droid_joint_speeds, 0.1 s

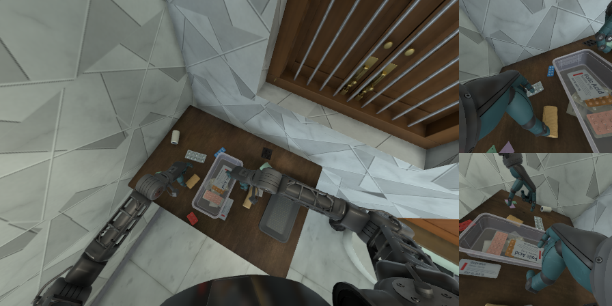R joints 14 43 -56 120 32 -52 21, 346 -49 879, -13 12 -98, 72 69 -1, 38, tips 15 10 113, 14 83 115, 6 43 74, -10 40 66. L joints -7 42 -26 116 33 -49 20, 409 180 859, -7 -19 -98, -94 34 1, 58, tips 15 3 124, 15 -97 125, 6 -43 74, -10 -40 66. Torso joints 467. Base. Head -6 69. Camera 216 -6 1605, 36 -4 -93, -10 -99 0

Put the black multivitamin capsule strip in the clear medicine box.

[0.42, 0.36, 0.00, -0.44, 1.16, 0.32, -1.10, 0.61, 0.000, 0.000, 0.000, 0.000, 0.000, 0.000, 0.000, 0.000, 0.000, 0.000, 0.000, 0.000, 0.00, 0.00, 0.00, 0.00, 0.00, 0.00, 0.00, 0.40, 0.000, 0.000, 0.000, 0.000, 0.000, 0.000, 0.000, 0.000, 0.000, 0.000, 0.000, 0.000, 0.000, 0.000, 0.000, 0.00, 0.00, 0.00]
